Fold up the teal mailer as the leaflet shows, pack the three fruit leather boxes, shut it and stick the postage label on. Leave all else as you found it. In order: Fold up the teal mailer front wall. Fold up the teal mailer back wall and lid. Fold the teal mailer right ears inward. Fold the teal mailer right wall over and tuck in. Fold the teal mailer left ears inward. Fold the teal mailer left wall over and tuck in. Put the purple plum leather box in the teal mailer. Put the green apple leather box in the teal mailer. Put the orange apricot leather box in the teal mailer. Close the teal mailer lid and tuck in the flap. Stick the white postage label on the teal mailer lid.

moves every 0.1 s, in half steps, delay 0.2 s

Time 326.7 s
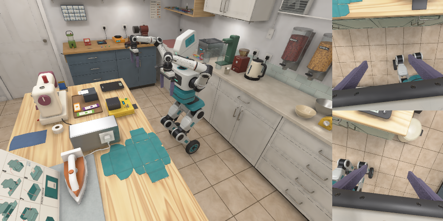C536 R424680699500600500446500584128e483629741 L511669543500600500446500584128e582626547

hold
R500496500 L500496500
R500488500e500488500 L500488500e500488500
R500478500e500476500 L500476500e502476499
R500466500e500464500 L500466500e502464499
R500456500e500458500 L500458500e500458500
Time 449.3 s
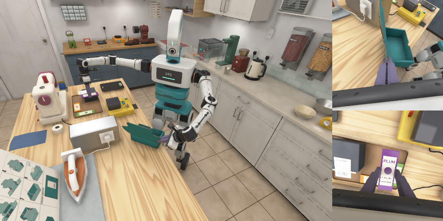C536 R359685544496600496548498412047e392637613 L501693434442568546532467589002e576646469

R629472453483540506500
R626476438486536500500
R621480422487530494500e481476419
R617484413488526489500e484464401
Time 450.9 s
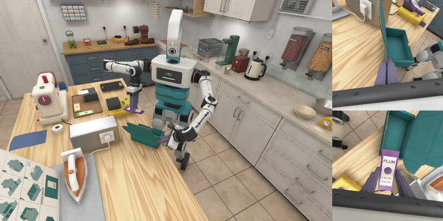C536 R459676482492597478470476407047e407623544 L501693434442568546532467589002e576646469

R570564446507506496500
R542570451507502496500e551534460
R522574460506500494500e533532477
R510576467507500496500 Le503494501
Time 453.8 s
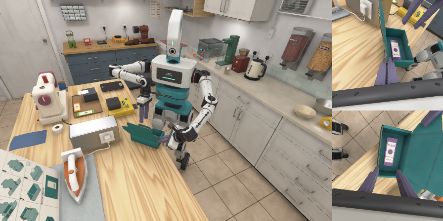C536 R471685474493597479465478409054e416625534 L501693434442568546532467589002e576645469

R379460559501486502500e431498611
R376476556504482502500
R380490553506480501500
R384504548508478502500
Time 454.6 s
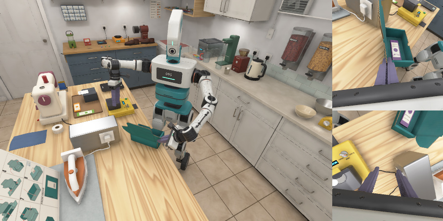C536 R420673498497598478491478403054e391629577 L501693434442568546532467589002e576645469

R387528542511476502500
R387528542511474502500
R388528541509474503500
R386528540509474503500
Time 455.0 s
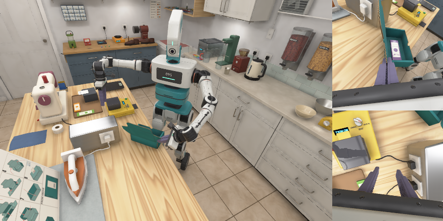C536 R395679507500599486509486401054e389632589 L501693434442568546532467589002e576645469

R386528540509474503500
R387528539509476503500
R392526539509476503500e501494483
R409522532509480503500
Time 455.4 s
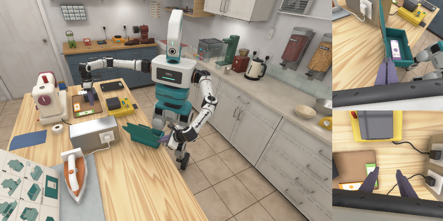C536 R370685516501600493529493405054e389635591 L501693434442568546532467589002e576645469

R435514521507486503500
R462510510504492502500
R483504504
R497500499499498503500
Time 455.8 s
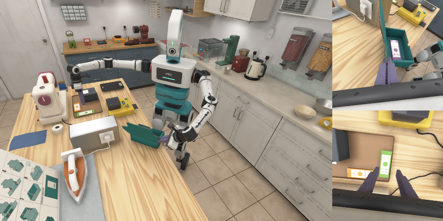C536 R351690524501600500543499409054e389634586 L501693434442568546532467589002e576645469

hold
hold
hold
hold
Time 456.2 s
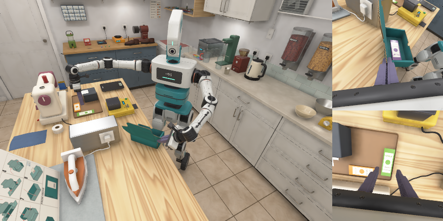C536 R349690524500600500544500410054e389634586 L501693434442568546532467589002e576645469

hold
R499498498
hold
R502500499
hold
R500504500500500500460
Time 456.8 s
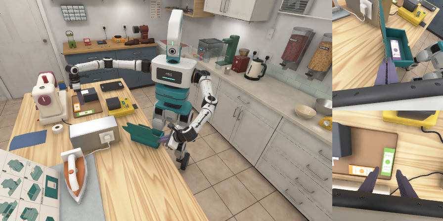C536 R348690524500600500544500410054e389634586 L501693434442568546532467589002e576645469

R500516500
R500532500
R501554502
R499570503
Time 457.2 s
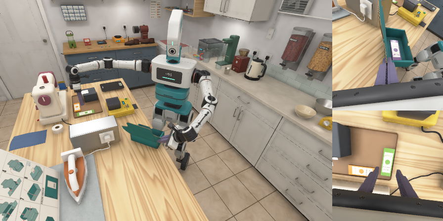C536 R349692524500600500544500410054e389635586 L501693434442568546532467589002e576645469

R498576501
R500570500
R500552500
R500536500
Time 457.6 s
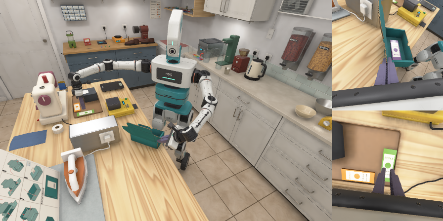C536 R349706524500600500544500410014e389639587 L501693434442568546532467589002e576645469

R502526499
R500522500
hold
R499510503
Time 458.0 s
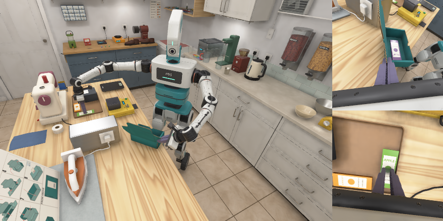C536 R349715524500600500544500410014e389642587 L501693434442568546532467589002e576645469

R495510510
R491510520
R487510528
R488510526
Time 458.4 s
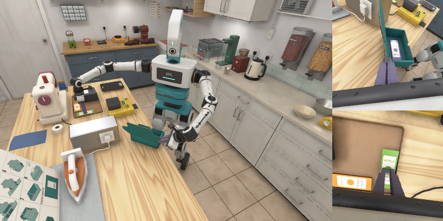C536 R349715524500600499544499410013e389642587 L501693434442568546532467589002e576645469

R490512521503502501500
R497508509
R496490505
R498468504
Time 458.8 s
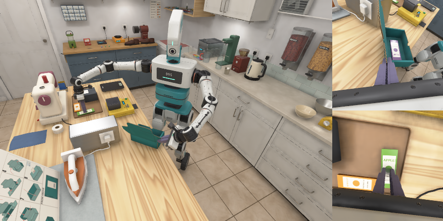C536 R347715528500600500544500410014e389642590 L501693434442568546532468589002e576645469

R501448497
R504448495500500500540
R502470496500500500540e499486498
R501492497500500500540
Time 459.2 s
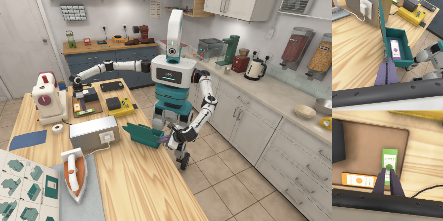C536 R347709529500600500544500410014e389641591 L501693434442568546532467589002e576645469

R500500500500500500535
hold
hold
hold
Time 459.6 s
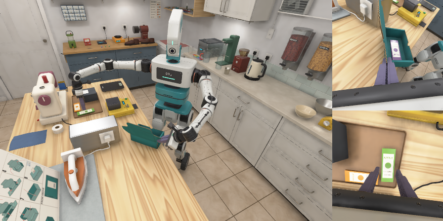C536 R347705528500600500544500410054e389639590 L501693434442568546532467589002e576645469

hold
R500518500500492500500
R502538499500484500500
R502542499500486500500
R502538499500492500500
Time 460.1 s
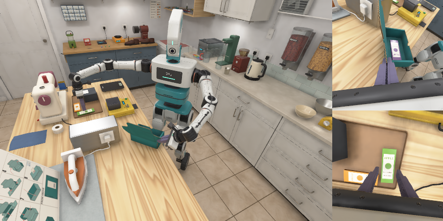C536 R347708528500600500548500412055e389639590 L501693434442568546532467589002e576645469

R500534500
R500530500
R500518500
hold
